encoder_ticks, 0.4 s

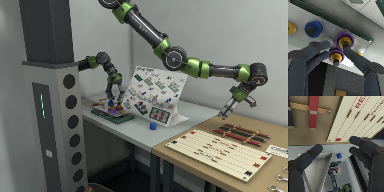R joints 69 40 47 35 -107 117, 301 -668 115, -29 48 -83, -95 -22 21, 51, tips 0 -35 145, 12 33 146, -12 33 147. L joints -53 -18 125 19 -72 151, 245 -61 110, -1 0 -100, 14 -99 0, 26, tips 0 23 146, 12 -19 147, -12 -20 146. Torso joints 696. Base. Camera -750 -937 500, 80 54 -28, 56 -83 -1
2834,2502,2578,2444,835,3381,51,0,-35,145,12,33,146,-12,33,147,1440,1849,3466,2266,1231,3768,26,0,23,146,12,-19,147,-12,-20,146,696,0,0,2048

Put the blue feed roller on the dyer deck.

2834,2503,2574,2443,837,3380,51,0,-34,145,12,34,147,-12,33,147,1403,1894,3456,2262,1196,3781,62,0,42,146,12,-41,147,-12,-41,146,696,0,0,2048
